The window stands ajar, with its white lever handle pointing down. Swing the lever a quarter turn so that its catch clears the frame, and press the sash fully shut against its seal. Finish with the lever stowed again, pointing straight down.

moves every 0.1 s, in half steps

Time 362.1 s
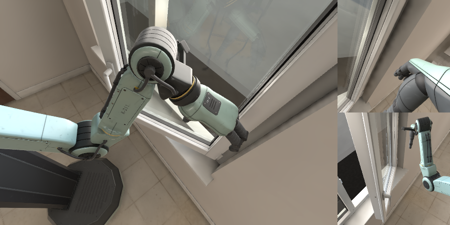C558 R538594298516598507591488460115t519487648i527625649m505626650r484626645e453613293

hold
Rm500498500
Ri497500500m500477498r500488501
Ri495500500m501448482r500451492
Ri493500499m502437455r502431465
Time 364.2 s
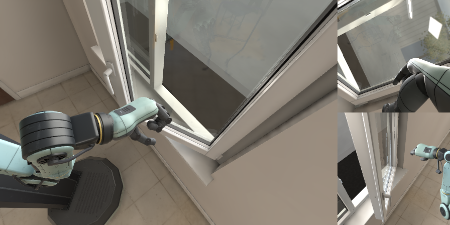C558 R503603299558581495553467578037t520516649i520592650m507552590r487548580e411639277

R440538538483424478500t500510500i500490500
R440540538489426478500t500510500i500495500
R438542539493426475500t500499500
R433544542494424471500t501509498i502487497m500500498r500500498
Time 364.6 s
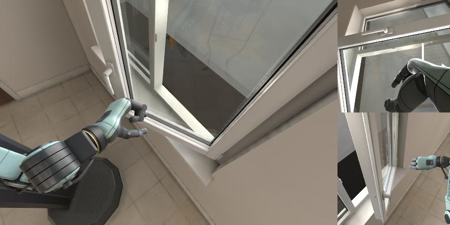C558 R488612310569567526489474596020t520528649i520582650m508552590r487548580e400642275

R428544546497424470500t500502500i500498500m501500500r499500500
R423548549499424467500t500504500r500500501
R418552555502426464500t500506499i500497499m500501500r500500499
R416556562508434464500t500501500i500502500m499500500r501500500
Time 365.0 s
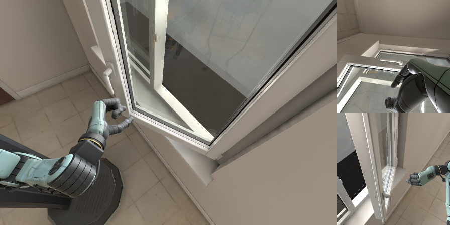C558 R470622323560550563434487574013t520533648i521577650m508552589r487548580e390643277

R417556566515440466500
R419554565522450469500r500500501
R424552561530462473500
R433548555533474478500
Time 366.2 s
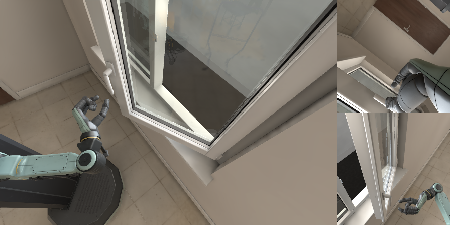C558 R441639347535500594406500535015t520532649i521580650m508552589r487548580e364642278

R511504524
R522508548
R528508554
R528506552
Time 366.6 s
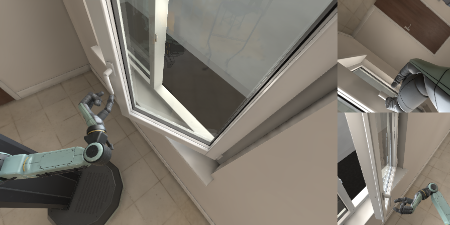C558 R445641355535500594406500535015t520532649i521580650m508552589r487548580e370643277

R523504543
R518500534
R522498519499500498500
R529500506499500496500
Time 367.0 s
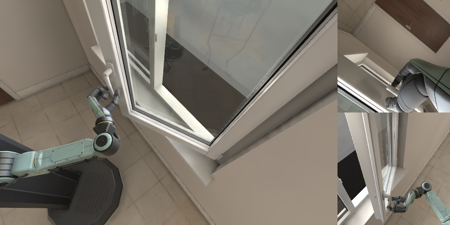C558 R450641363535500594406500535015t520532649i521580650m508552590r487548580e376644277

R534500494496502495500
R536498488496500493500i499500500
R543494481495500491500
R550490479493502490500i501488499
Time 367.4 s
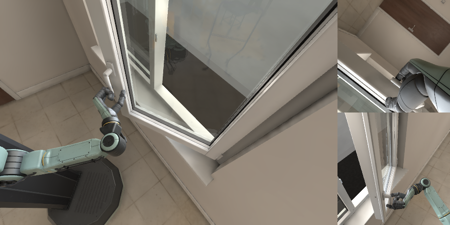C558 R456641361534501594406506534024t520532648i519598651m508552589r487548580e383644279

R556484478492502488500i502478498
R565478473492504486500i503467497
R568470470491504482500i503459496
R565462473489502478500i503454494
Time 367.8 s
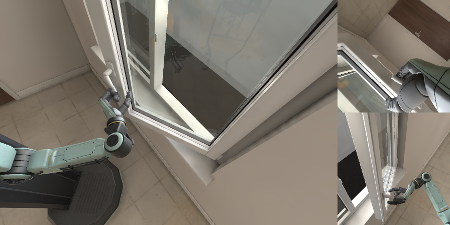C558 R463639358535504593408518534028t520532648i520606651m507552589r487548580e390644280

R557456475489502478500i503451493
R550450477489504478500i504451490
R543446481489504478500i504455489
R541444484489502478500
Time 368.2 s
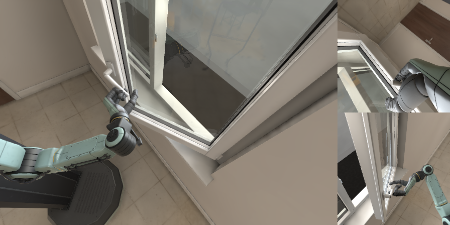C558 R472630354537507592414539532018t520532649i520585651m507552589r487548580e398643281

R537440483489502478500i505464489
R530436483489504478500
R525436486489504478500
R520436490491504477500
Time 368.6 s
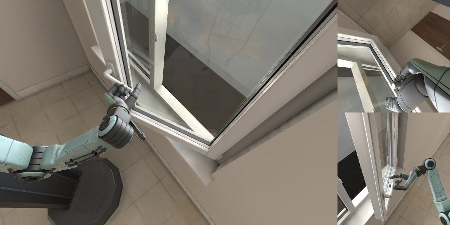C558 R476620352540509591423557528016t520532649i520581650m508552589r487548580e404641282

R516440491493502481500i505468489
R512446492494502485500
R508454493497502488500
R505456496500502492500
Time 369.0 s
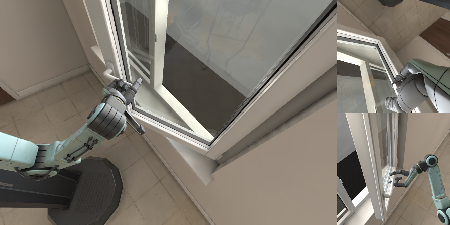C558 R477614352543510590431568525016t520532649i520581649m508552589r487548580e408640283

R503458497501500496500
Ri505466490
R501464496504500501500
Ri504465490
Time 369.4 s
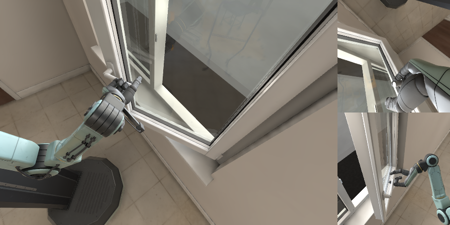C558 R478613352543510590433571525018t520532649i523586650m507552589r487548580e408640283

R503468497
R508470506503502503500
R512470519503506503500
R518472534505510503500
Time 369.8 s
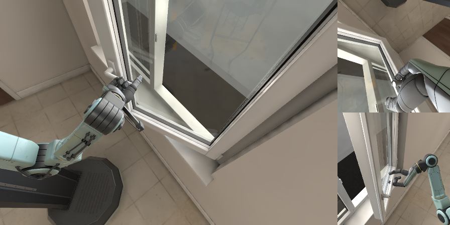C558 R478613354545510589434570526018t520532648i523586651m507552589r487548580e408640284

R523472545505512503500
R529474556502516501500
R535478563502518501500i501465489
R540478566505520503500i502466490
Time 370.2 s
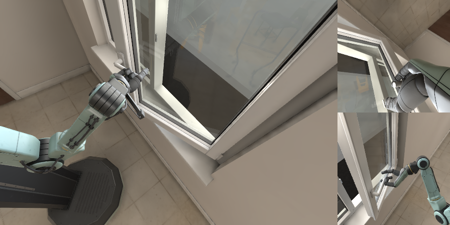C558 R483613364553510584437571532017t520532648i522584650m507552589r487548580e409639288

R544476566505522503500i503467490
R546474564504522501500
R548472559504520501500i504470491
R545472549504518501500
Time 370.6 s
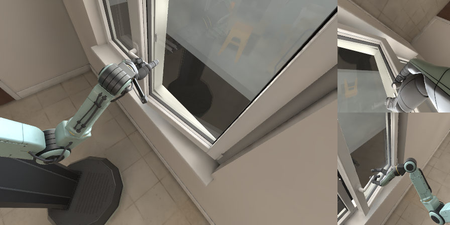C558 R493614379566510575442570541014t520532649i520579649m508552589r487548580e413637296

R543470540504516501500
R536470529504514501500i503472492
R529470521504510501500i503473492
R522470510504506501500
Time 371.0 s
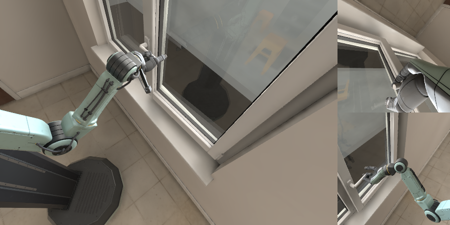C558 R502614390574510567447570548014t520532649i520578650m508552589r487548580e416635302

R518470503506506500500i503474492
R513470501
R513470501504504499500
R515470500i503475492
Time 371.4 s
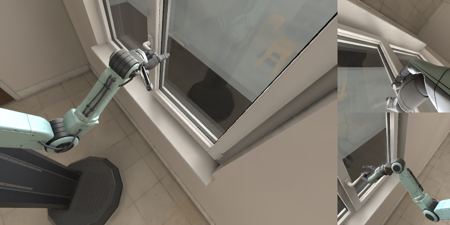C558 R504614392576510564449570550014t520532649i520578650m508552589r487548580e417634303

R515470502504504501500
R517470501i502475492
R516470499i502476493
R516468499i502477493
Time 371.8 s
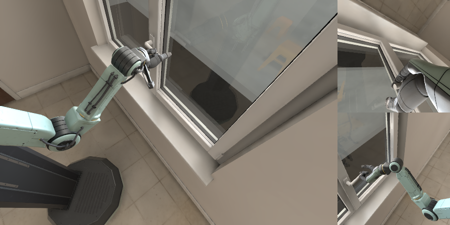C558 R506614394577511563449570550014t520532649i520577649m508552589r487548580e419633305

R517470501i502478493
hold
Ri501479494
Ri501480494
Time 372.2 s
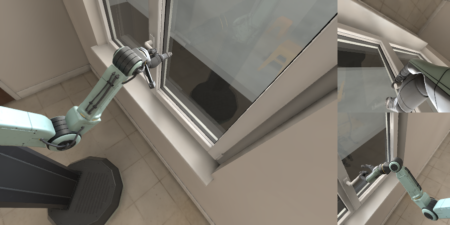C558 R507614394576511564449570550013t520532649i521577649m508552589r487548580e419633305

Ri501481495
R511472503506502498500i500481495m501501501
R505484511508502493500i500482495
R497498520512502490500i500482495
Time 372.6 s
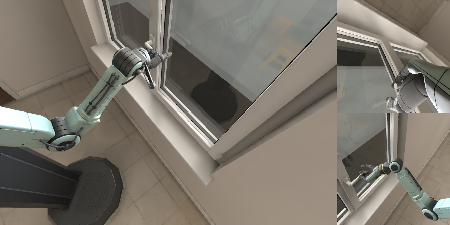C558 R507615394576508564450571551013t520532649i521575649m508552588r487548580e418633304

R490506530514502490500m500501502
R485512535515502487500i498491497
R486518537513502488500i497498499m499501504
R485524535510502491500i495504501
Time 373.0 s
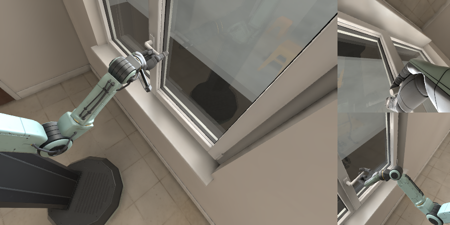C558 R503617399577495564457570557006t520532649i523563646m509552587r487548580e411637302

R493530525i496513503m499501505
R503538516504502501500t501504500i497515503m499501505
R505546511506502505500i498511502m500501505
R504552513505502509500t507515499i499506501
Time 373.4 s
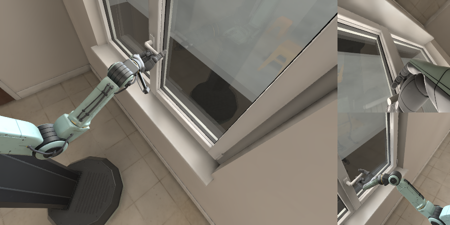C558 R502620402577489563460569561026t511519649i521576649m507553591r487548580e408638300

R499560517508502512500t513521499m500499499
R495566520511500516500t516526499m500499498
R493564525513500517500t518529498m500499497
R487562529516500518500t518532497
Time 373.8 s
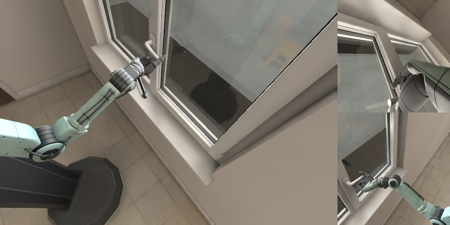C558 R501627403579490561457562566030t510517649i520580650m508553591r487548580e406639299

R481562535514498521500t518533496
R475562536513496523500t516533495
R469558538510490526500t514533494
R463552538506484529500t512532494
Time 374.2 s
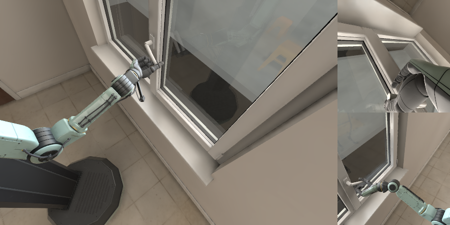C558 R497636407579497561447546571019t522528649i520580650m508552590r487548580e404639298

R458546541506482529500t509530493
R454542542510482526500
R451536545514486521500t506527493
R448530550518490518500t505527493
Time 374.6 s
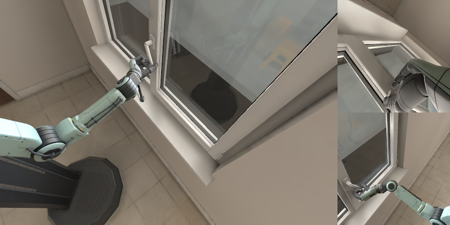C558 R491642413571505570432531567015t524532649i520580650m508552590r487548580e405639299

R449524552519494515500t504527493
R450518550518498511500t503527493
R453512545515498510500t502527492
R458508541511498509500t501527492
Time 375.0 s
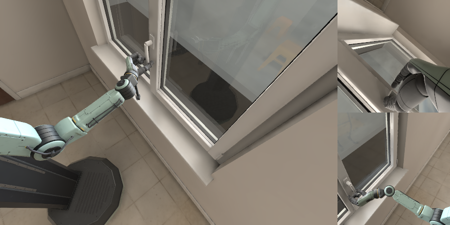C558 R484644421570501572429515569015t525532649i520580650m508552590r487548580e404639300

R462506536509498508500t500527492
R463504531508498506500t499527492
R467504530t499530492
Rt498532492
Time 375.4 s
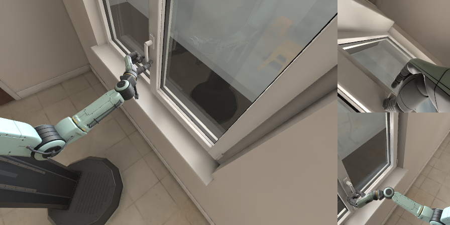C558 R483644422569500572428509569020t523527649i520580650m508552590r487548580e404639301

Rt498534492
hold
R470502527t498536491
R475502522t497530493i499507500
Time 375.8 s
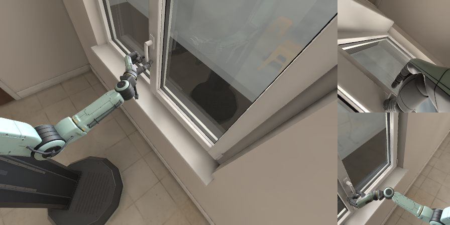C558 R483644422569500572428509569021t522525649i520580650m508552590r487548580e403639301

R486502508t496526494i499510500
R498500494t496521495i499512500
R505500482t496513497i500511500
R501500466500502500500t496503499i500511500
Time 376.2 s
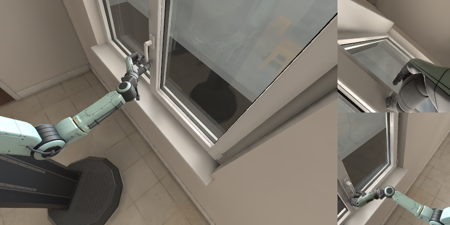C558 R484644421568500573427509568018t519535648i519593650m508552590r487548580e404639300

R479500450t497492501i500511500
R460496441497502503500t498482502i500510500
R451490445487502512500t500476502i500510500
R447486455480502518500t502473500i500510500
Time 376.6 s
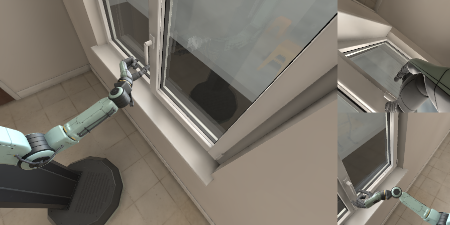C558 R477643409569506572427509568042t516518649i519607650m508552590r487548580e396642291

R449482461477500521500t503476499i500511500
R452478464474500526500t503481499i500510499
R454474463471500529500t502486498i501509498
R449470461466500533500t501492499i501507499
